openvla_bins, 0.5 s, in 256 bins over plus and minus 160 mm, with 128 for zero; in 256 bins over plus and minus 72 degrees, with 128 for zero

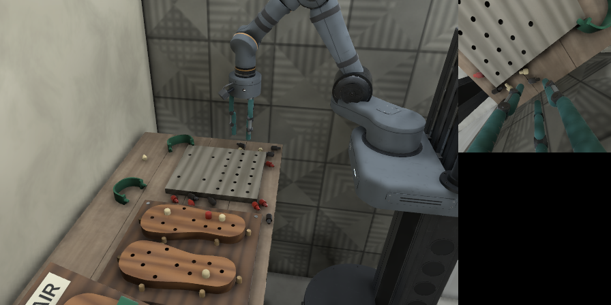R 49 -71 1242, 0 84 54, -100 -5 8, 50. Camera 648, 0 -84 -54

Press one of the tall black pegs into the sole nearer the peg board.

127 153 145 128 132 130 99
